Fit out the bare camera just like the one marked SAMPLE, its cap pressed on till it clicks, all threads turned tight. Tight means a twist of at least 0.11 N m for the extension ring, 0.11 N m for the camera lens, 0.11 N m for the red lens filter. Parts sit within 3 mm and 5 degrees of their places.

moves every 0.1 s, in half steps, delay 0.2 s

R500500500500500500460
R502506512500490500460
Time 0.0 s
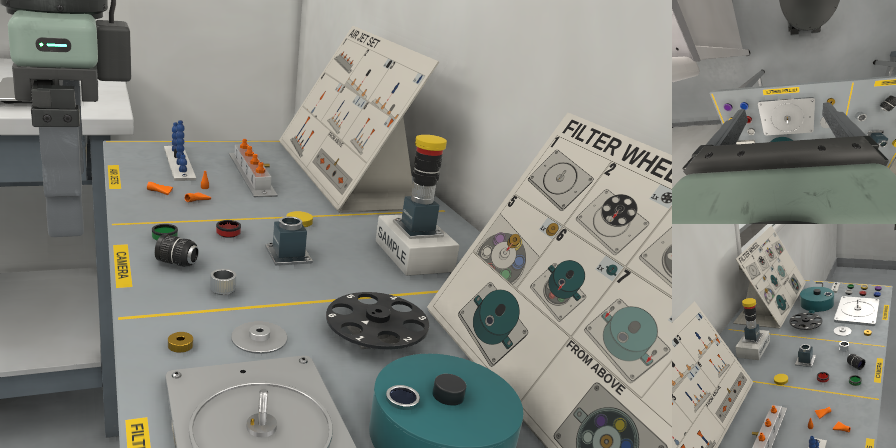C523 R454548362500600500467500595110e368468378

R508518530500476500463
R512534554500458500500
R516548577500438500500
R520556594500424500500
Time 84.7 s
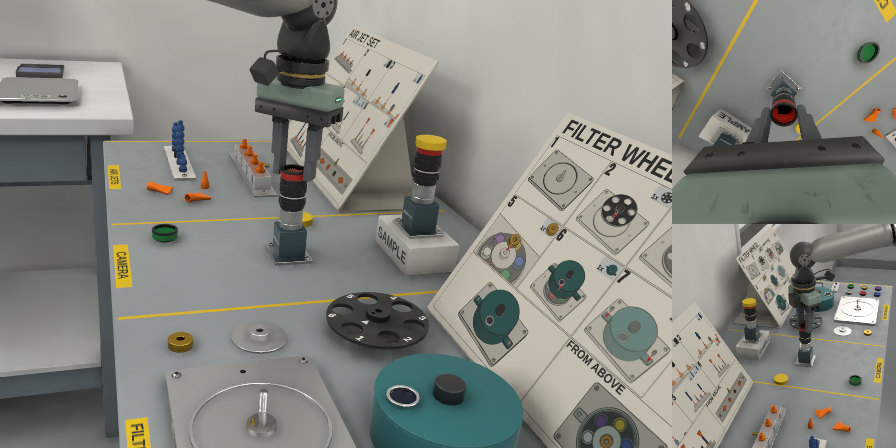C523 R490578473500600500427500569037e417508422

R500500500500608500500
R500500500498608500500
R500500500498608500500
R500500500500608500500
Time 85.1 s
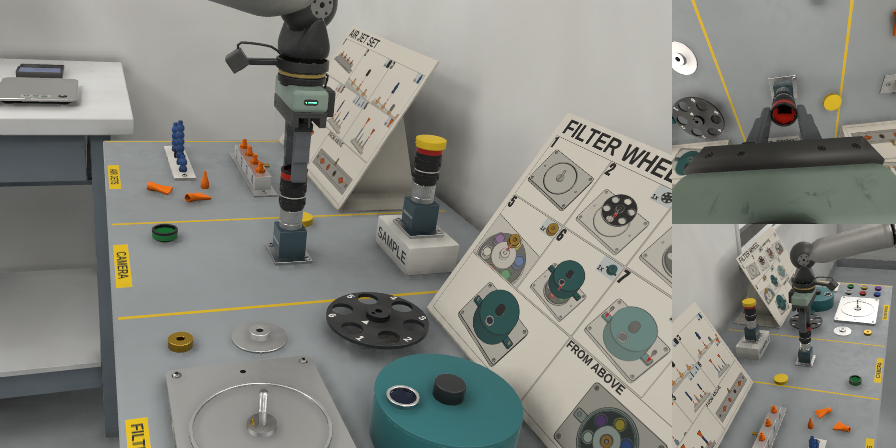C523 R490578473500600500502500600037e415508425

R500500500498608500500
R500500500498608500500
R500500500500608500500
R500500500500608500500
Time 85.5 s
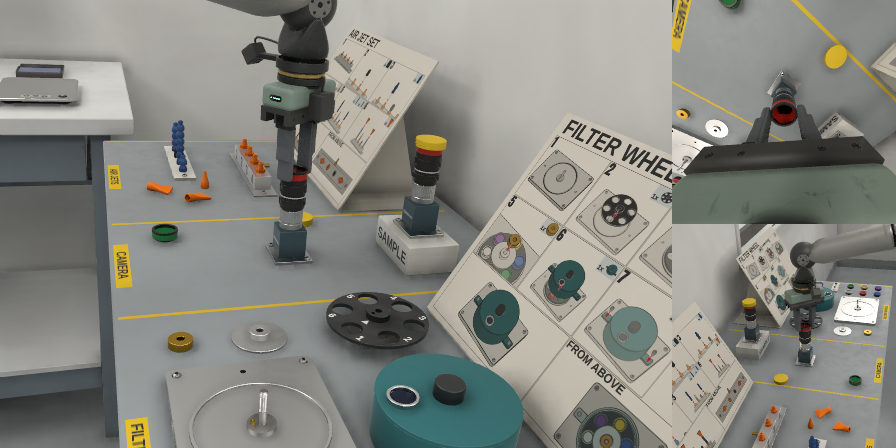C523 R490578473500600500576500565037e412508429

R500500500500608502500
R500500500500608502500
R500500500500608500500
R500500500500608502500
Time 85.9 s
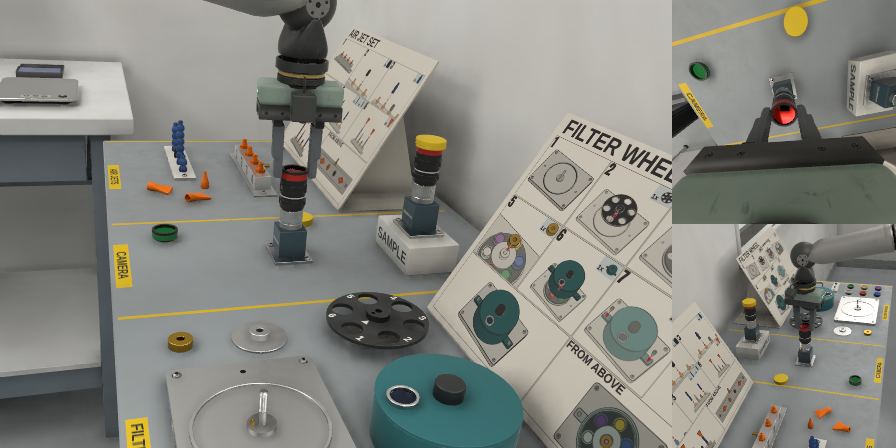C523 R490578473500600500600500498037e410509432

R500500500500604502500
R500500500500588500500
R500500500500566500500
R500500498500536502500
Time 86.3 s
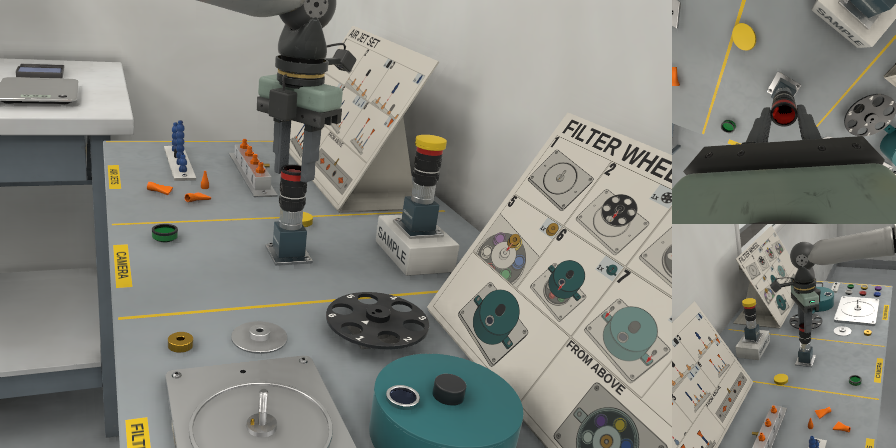C523 R490578473500600500571500430037e408510436

R500500500500514500500
hold
hold
R500500500500502500530
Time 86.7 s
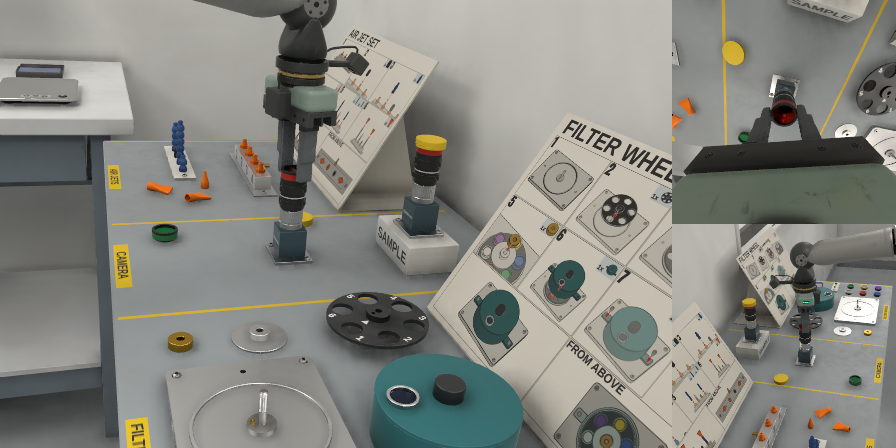C523 R490578473500600500559500420036e408510436

hold
hold
R500500500500502500500
hold
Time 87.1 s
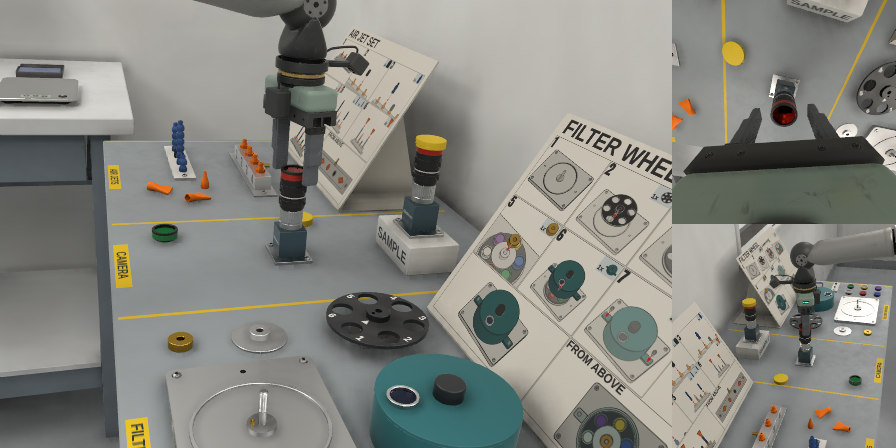C523 R490578473500600500559500419066e408510436

hold
R500476502500488500500
R500456510502474500500
R503462535506462499500
R502488565511450496500
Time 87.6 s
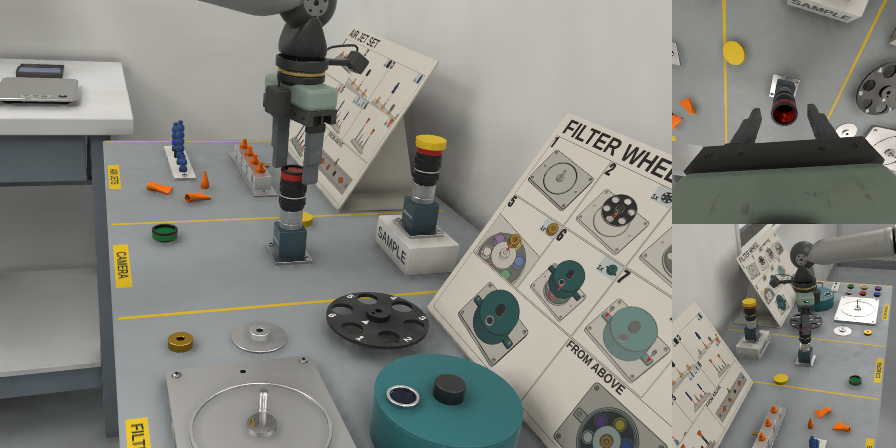C523 R490574474500600500564500423066e409510435

R504522592515442492500
R506550604520440491500
R507580596518446491500
R506596576513456492500
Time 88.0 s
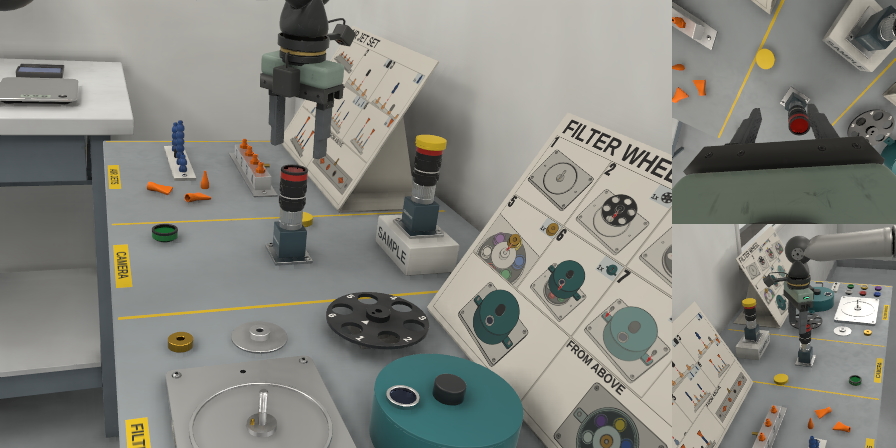C523 R491574490502599510589503454066e413519438

R506596550509472493500
R508588526505486497500
R504562511502494498500
R503538505500498498500
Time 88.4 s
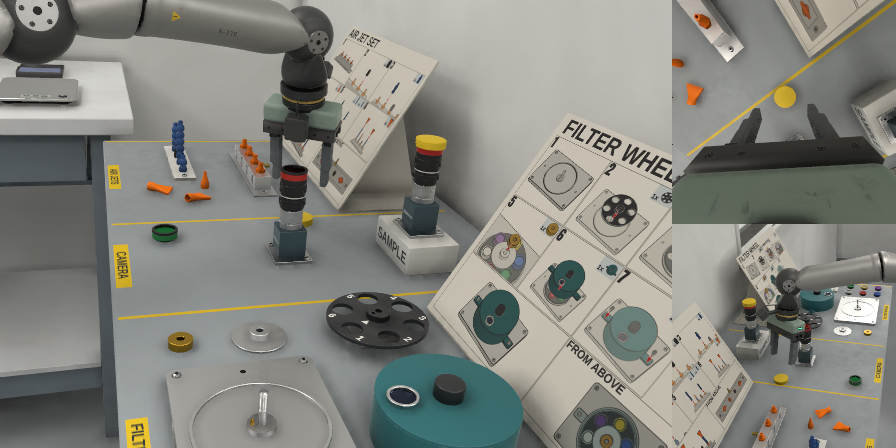C523 R492594504503598519598501481066e417531442

R500516502
R500508502
hold
hold
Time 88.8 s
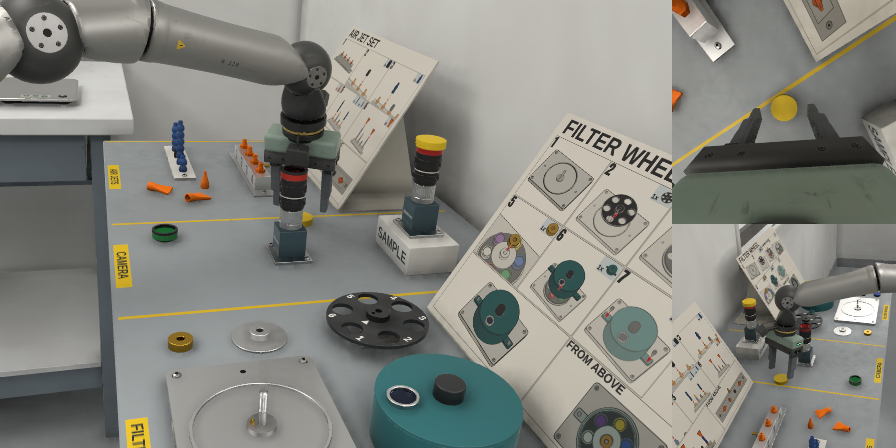C523 R493602505503598519599500483066e417533442

hold
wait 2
R500512500
R500526498
R500528500
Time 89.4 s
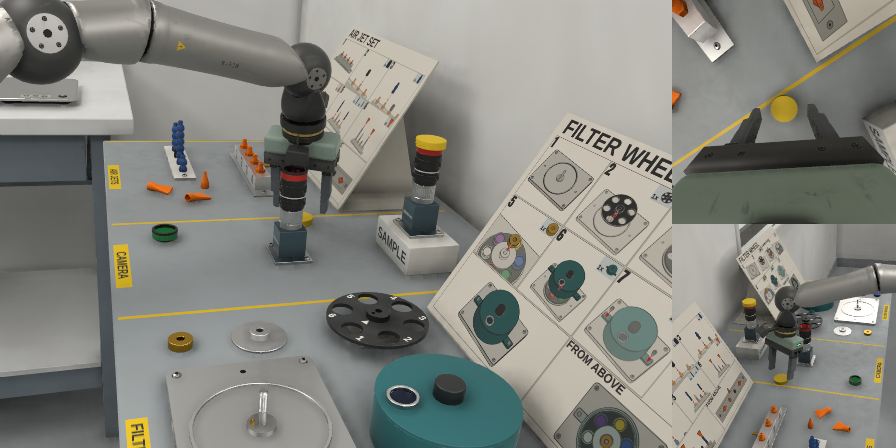C523 R493603505504598519599500483066e417534443

R500520500
R498512500
hold
hold
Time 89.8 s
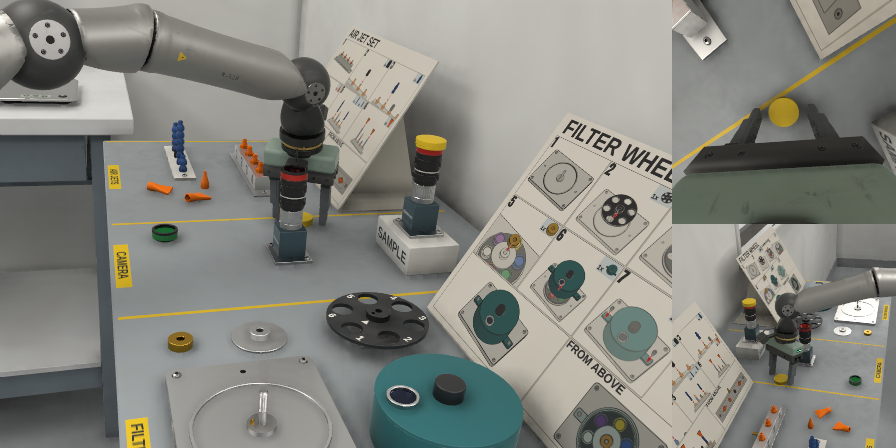C523 R493608505503598519599500483066e417535443

hold
R502500500500498500460
R502500500500498500460
R500500500500500500460
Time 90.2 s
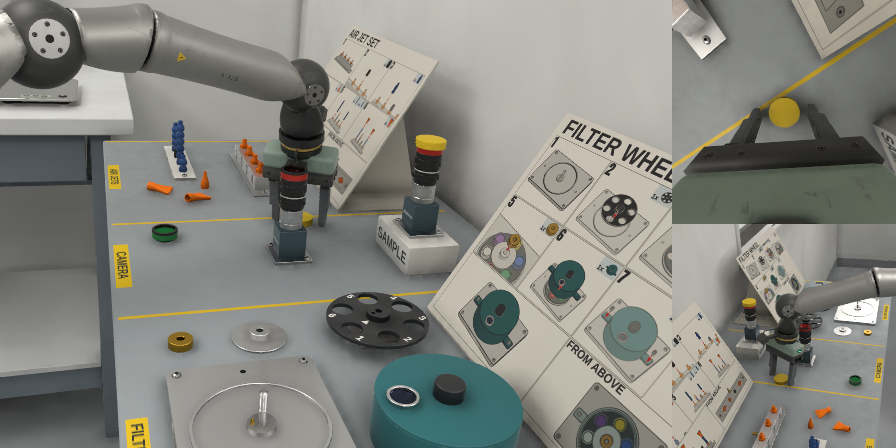C523 R493608505503598519599500484049e417535443

R500500500500502500490
R500496500500500500490
R500476500500496500490
R498450498500490498500
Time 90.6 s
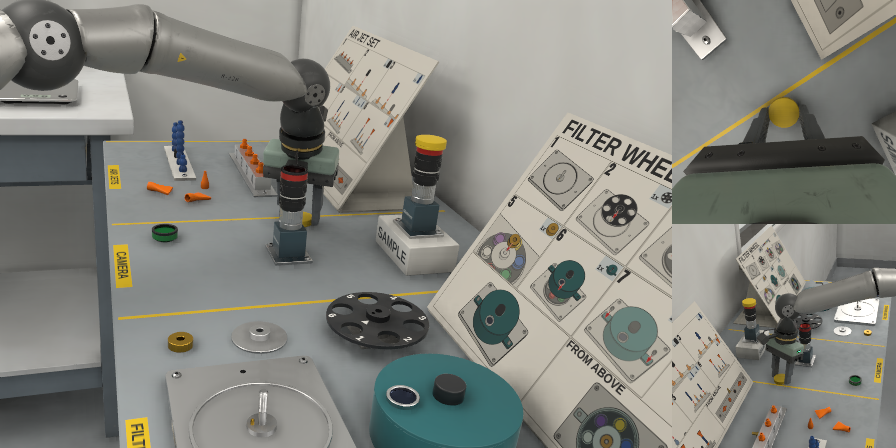C523 R493608505503598519599500483042e417535443

R498422488500484498500
R498402473498480500500
R498398451498476500500
R496406433500474500500
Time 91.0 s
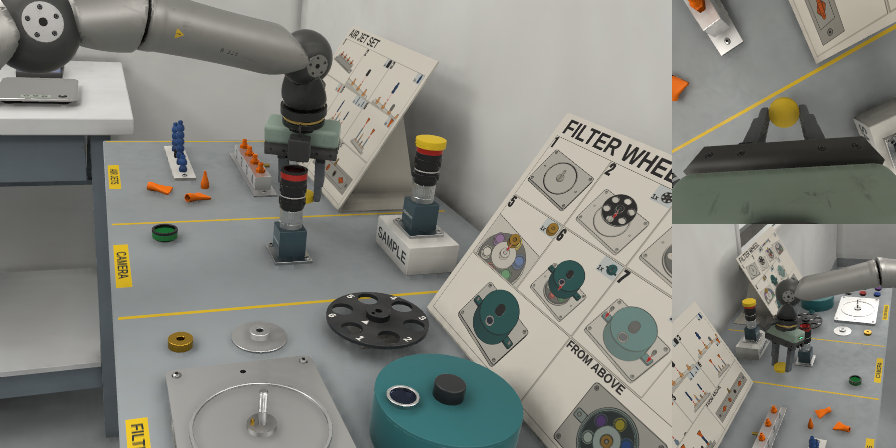C523 R493588501502598519600498497042e417527440

R494412420500474502500
R493420416497474504500
R494434424499476504500
R494450432499478504500
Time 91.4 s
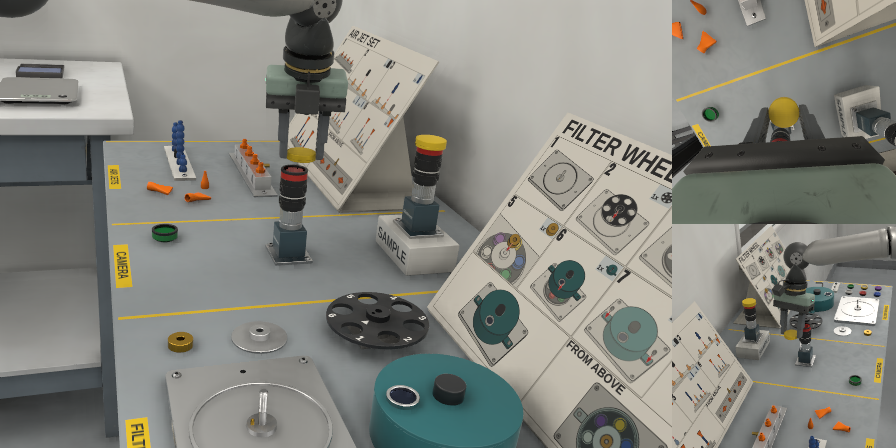C523 R491569483497598519599499517042e414511430

R496488449500480502500
R497520467500482500500
R499532484500488500500
R501528494
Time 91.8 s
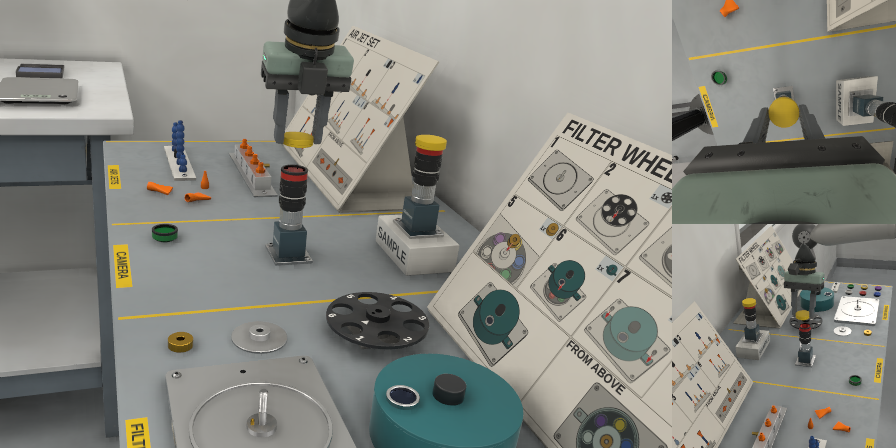C523 R490568474493598519595500531042e413505424

R500516498500498500500
R500506500
hold
hold
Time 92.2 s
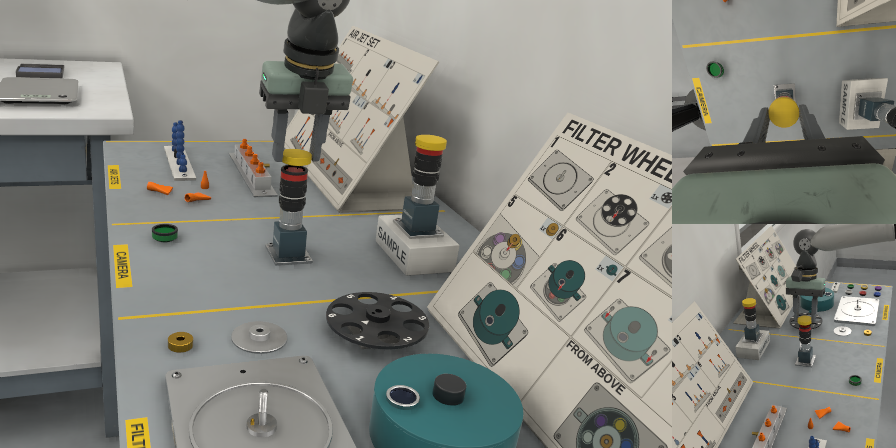C523 R491571473493598519594500533042e413505423

R500510500
R500520500
R500524502
R500520502
R500522500
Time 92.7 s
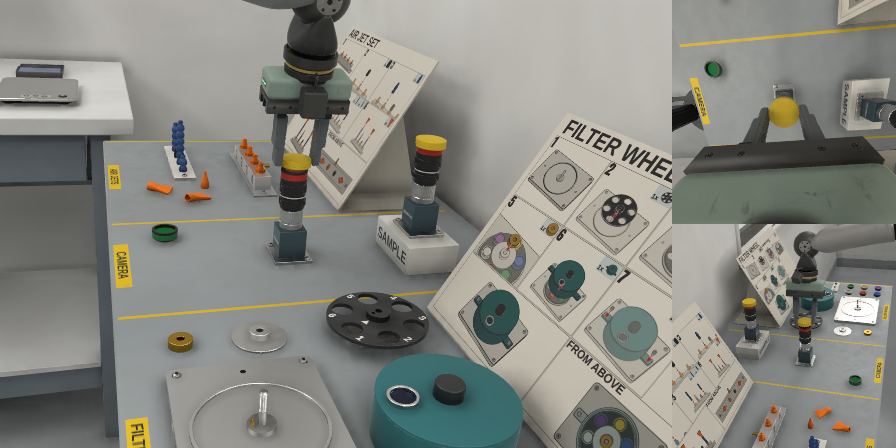C523 R491574473493598519594500533042e414505424

R500528500
R500524500
hold
hold
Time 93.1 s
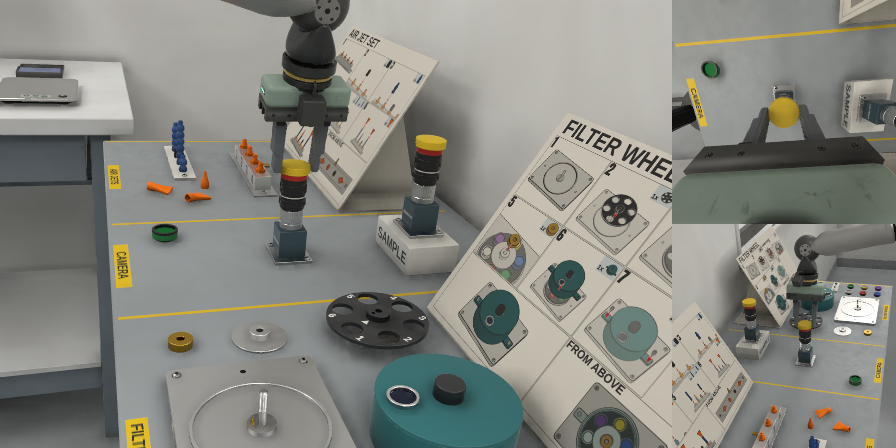C523 R490575473494598520594499533043e413505424

R500514500
R500506500
R500500500
R500496500
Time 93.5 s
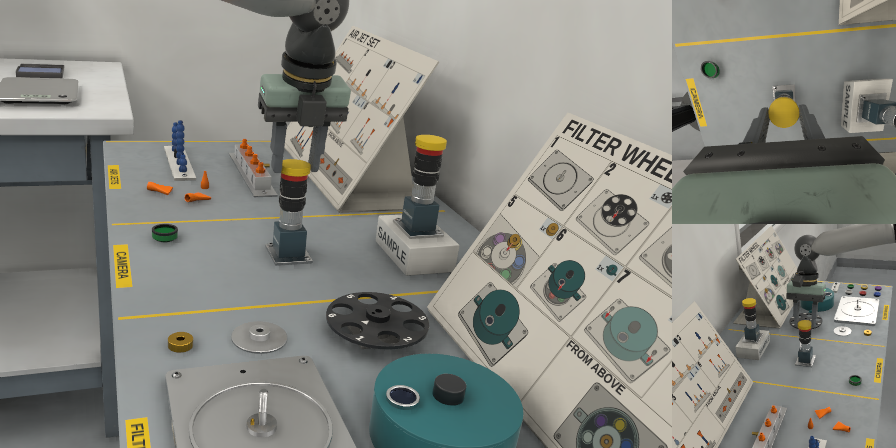C523 R490575473494598519594499533042e413505424

R500494500
hold
hold
R500494500500500500528
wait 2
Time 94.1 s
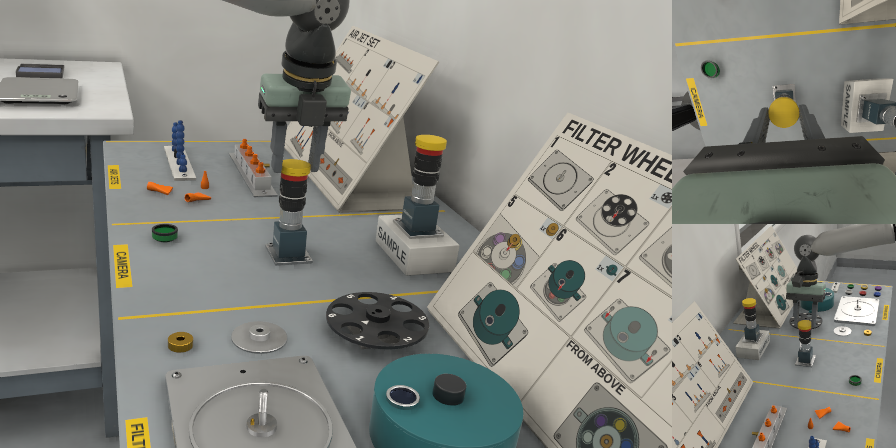C523 R490575473494598519594499533060e413505424

R500502498
R500490498500500502540
R498468500
R490444496
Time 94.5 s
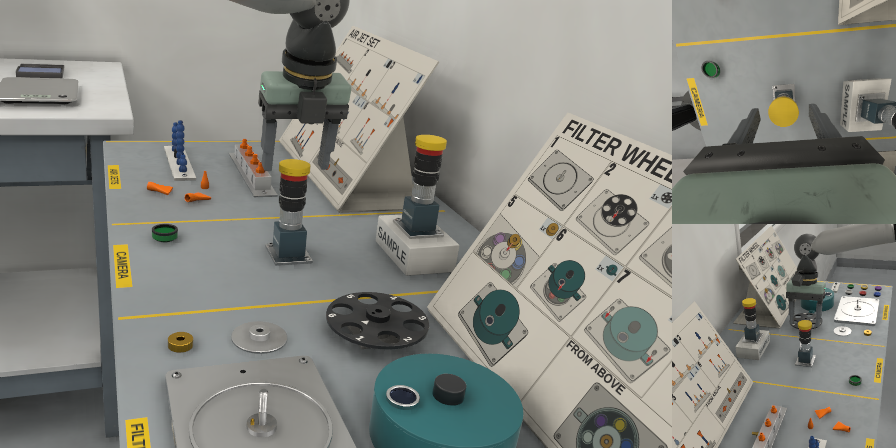C523 R490574473494598519594500533101e413505423

R475422492
R461420488
R454436485
R460454486
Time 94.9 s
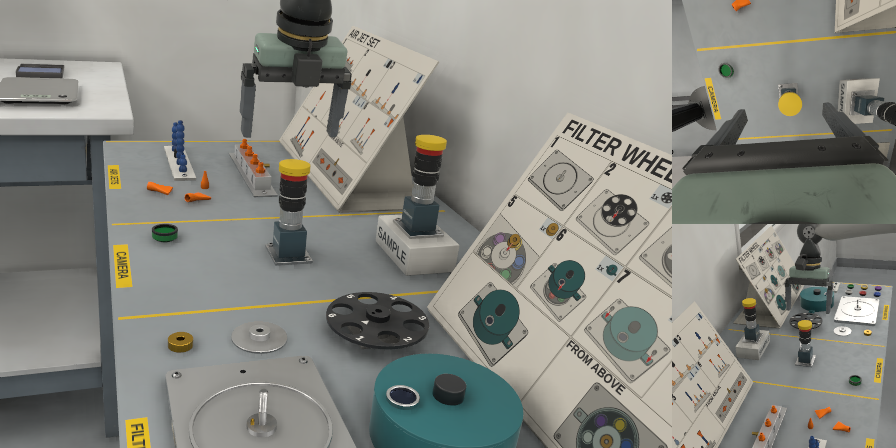C523 R485558472494598519594500533110e408498421

R471470489
R485486496
R494494497
hold
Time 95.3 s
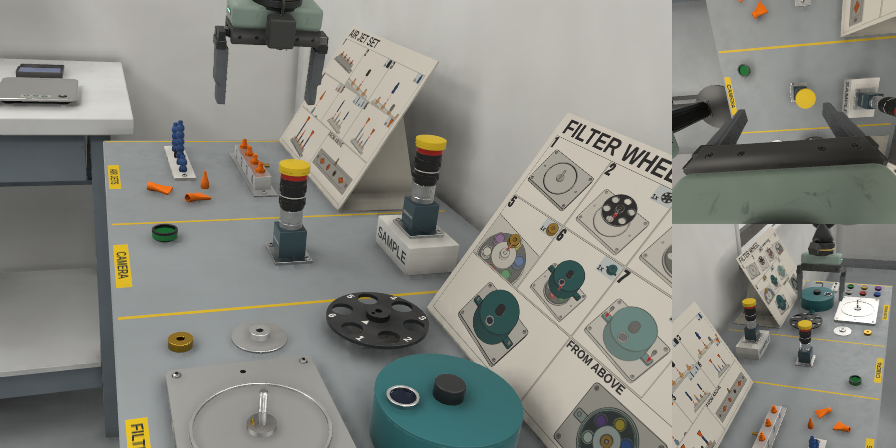C523 R479551469493598519594500533110e401491418

R500500500
hold
hold
hold
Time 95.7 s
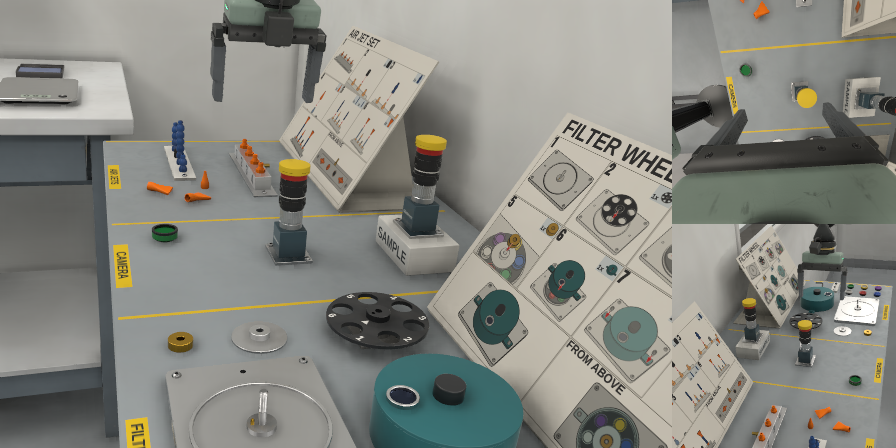C523 R479551469493598519594500533110e401491418

hold
hold
hold
hold
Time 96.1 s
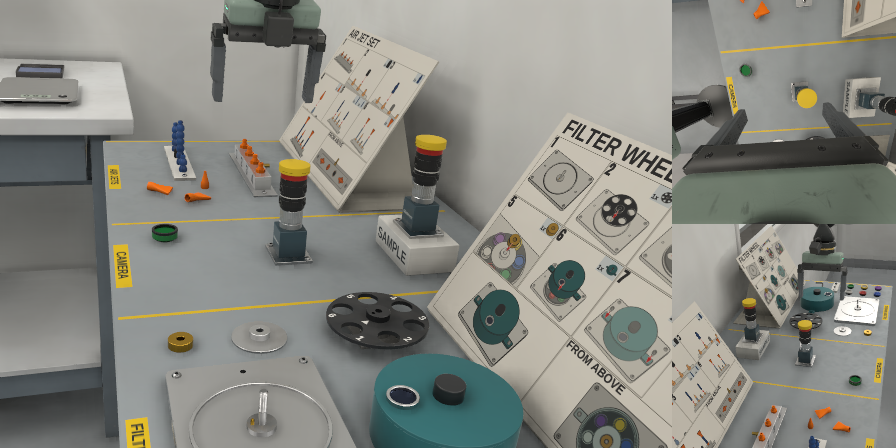C523 R479551469493598519594500533110e401491418

done
